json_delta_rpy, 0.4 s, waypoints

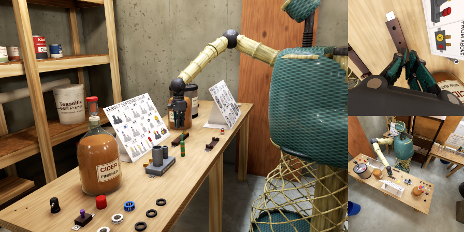R 638 253 98, 0 0 -100, 94 -35 0, 10. Base. Camera -308 1374 564, 64 -72 -27, -76 -65 -4

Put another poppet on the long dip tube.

{"arm": {"position": {"x": 25.4, "y": -37.9, "z": 148.4}, "rotation": {"roll": 0.2, "pitch": -0.1, "yaw": 0.0}, "grip": 0.06}}
